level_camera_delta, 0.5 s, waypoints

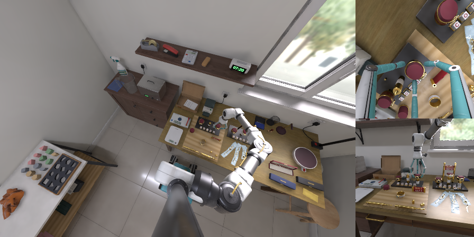R 417 1160 456, 0 100 1, -22 1 -98, 62, tips 0 -38 199, 32 18 199, -32 18 199. Base. Camera 1259, 0 91 42, 100 1 0

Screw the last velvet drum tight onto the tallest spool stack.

R479456498499466500501t500501500i500501500m500500500
